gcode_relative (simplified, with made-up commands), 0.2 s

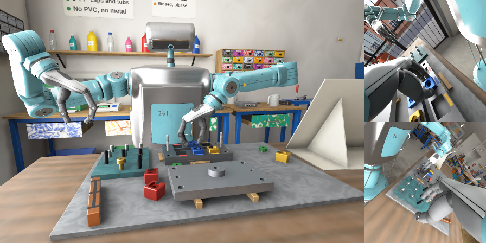R 429 -315 1035, 0 0 -100, 9 100 0, 41, tips 15 19 124, 24 75 125, 6 75 125. L 390 37 932, 1 -3 -100, 2 100 -3, 28, tips 15 -25 123, 23 -68 125, 6 -68 125. Base. Camera 1033 -118 1136, -96 18 -19, 18 98 0

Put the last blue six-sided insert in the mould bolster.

T2 G91 G1 X-0.8 Y-0.2 Z6.1 A0.0 B0.0 C0.0 S14.7
T2 M100 (thumb) -3.2 28.9 9.0
T2 M100 (index) 0.1 -13.3 4.0
T2 M100 (middle) 1.9 -14.3 5.1
